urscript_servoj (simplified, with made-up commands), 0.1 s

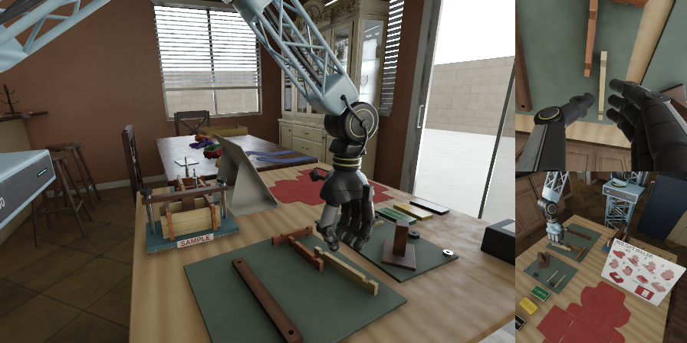R joints 13 52 3 87 -3 41 -18, 799 -149 101, 0 0 -100, 99 17 0, 23, tips 0 -24 176, 30 22 179, 0 22 178, -30 22 179. Torso joints 529. Base. Camera 411 -573 439, 37 88 -29, 92 -40 -4
servoj([0.2313, 0.9147, 0.0498, 1.5178, -0.0604, 0.7146, -0.3222])
rq_move(216)
set_thumb([0.000, -0.024, 0.176])
set_index([0.030, 0.022, 0.179])
set_middle([0.000, 0.022, 0.178])
set_ring([-0.030, 0.022, 0.179])
set_torso([0.529])
set_base([0.000, 0.000, 0.0000])

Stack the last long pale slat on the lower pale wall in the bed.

servoj([0.2280, 0.9507, 0.0430, 1.5027, -0.0683, 0.6842, -0.3235])
rq_move(215)
set_index([0.030, 0.023, 0.179])
set_middle([0.000, 0.023, 0.178])
set_ring([-0.030, 0.022, 0.178])
set_base([0.000, 0.000, 0.0001])
